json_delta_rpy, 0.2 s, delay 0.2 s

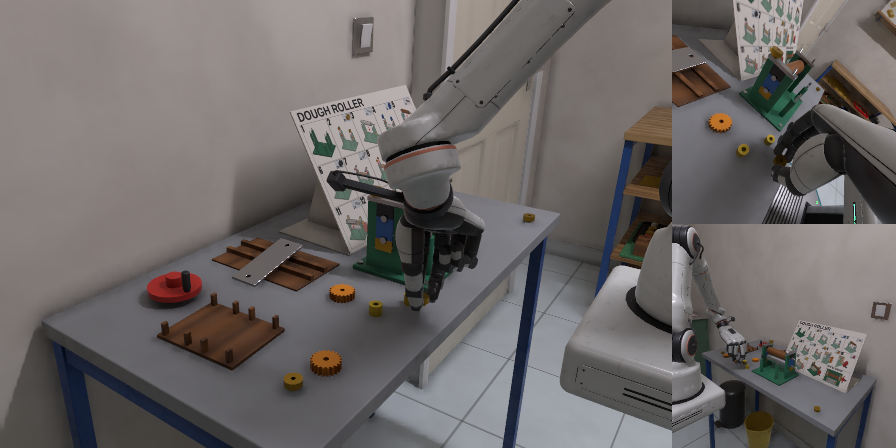R 409 147 52, 0 1 -100, 18 -98 -1, 15, tips 23 48 175, 34 84 178, 8 83 177, -14 57 86, -30 57 77. Base. Camera 51 881 496, 54 -76 -38, -81 -58 1

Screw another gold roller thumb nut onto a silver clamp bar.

{"arm": {"position": {"x": 18.5, "y": -20.8, "z": 37.5}, "rotation": {"roll": -0.2, "pitch": -0.2, "yaw": 0.6}, "grip": 0.00, "ring": {"ring_x": -0.9, "ring_y": 0.7, "ring_z": -2.4}, "little": {"little_x": -0.5, "little_y": 0.9, "little_z": -1.9}}}
